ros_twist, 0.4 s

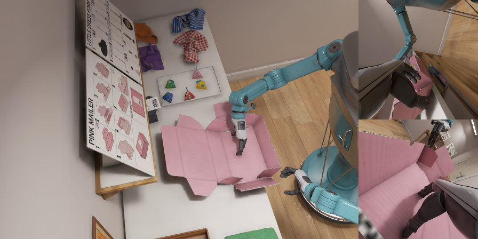R 616 -30 793, 27 4 -96, -5 100 3, 95, tips 12 -9 123, 18 101 125, 4 101 125. L 475 239 865, 55 -24 -80, 12 97 -21, 51, tips 15 -14 125, 21 -80 126, 4 -80 126. Base. Camera 821 822 2213, 3 -59 -80, -98 12 -12

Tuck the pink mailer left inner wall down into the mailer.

right_twist: {linear: {x: 0.000, y: 0.000, z: 0.000}, angular: {x: 0.00, y: 0.00, z: 0.00}}
right_gripper: {position: 0.080}
right_thumb: {thumb_x: 0.000, thumb_y: -0.008, thumb_z: -0.001}
right_index: {index_x: 0.002, index_y: 0.005, index_z: -0.002}
right_middle: {middle_x: 0.000, middle_y: 0.003, middle_z: 0.000}
left_twist: {linear: {x: 0.040, y: -0.118, z: 0.079}, angular: {x: 0.29, y: 0.19, z: 0.44}}
left_gripper: {position: 0.051}
left_thumb: {thumb_x: 0.000, thumb_y: 0.000, thumb_z: 0.000}
left_index: {index_x: 0.000, index_y: 0.000, index_z: 0.000}
left_middle: {middle_x: 0.000, middle_y: 0.000, middle_z: 0.000}
cmd_vel: {linear: {x: 0.000, y: 0.000}, angular: {z: 0.000}}
